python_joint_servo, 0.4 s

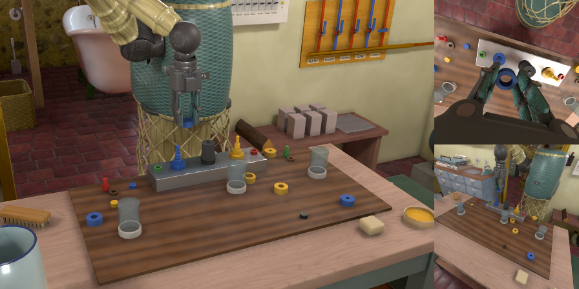R joints 147 33 33 118 -52 -58 45, 636 -181 213, 1 1 -100, -9 100 1, 36. Torso joints 624. Camera 1878 -522 731, -85 30 -42, 32 95 3
arm.servo_j([2.571, 0.573, 0.570, 2.053, -0.903, -1.018, 0.777])
arm.gripper.move(0.036)
torso.move(0.624)

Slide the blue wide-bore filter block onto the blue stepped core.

arm.servo_j([2.531, 0.595, 0.510, 2.082, -0.980, -0.953, 0.776])
arm.gripper.move(0.029)
